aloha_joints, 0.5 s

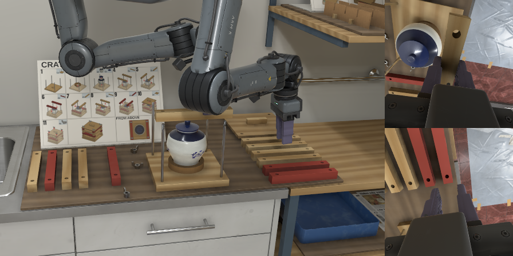R joints -26 -1 11 118 2 -87 37, 288 -332 160, 7 -8 -99, -77 -64 0, 28. L joints -1 -4 -68 105 -9 -109 27, 168 -136 245, 0 0 -100, -77 -64 -1, 25. Torso joints 771. Base. Camera -933 -631 680, 83 40 -38, 45 -89 4
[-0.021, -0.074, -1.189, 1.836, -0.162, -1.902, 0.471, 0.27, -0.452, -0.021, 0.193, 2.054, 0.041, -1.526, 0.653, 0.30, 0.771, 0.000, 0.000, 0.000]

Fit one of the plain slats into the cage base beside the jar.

[-0.020, -0.072, -1.211, 1.799, -0.158, -1.866, 0.492, 0.00, -0.452, -0.022, 0.194, 2.055, 0.041, -1.526, 0.652, 0.30, 0.771, 0.000, 0.000, 0.000]
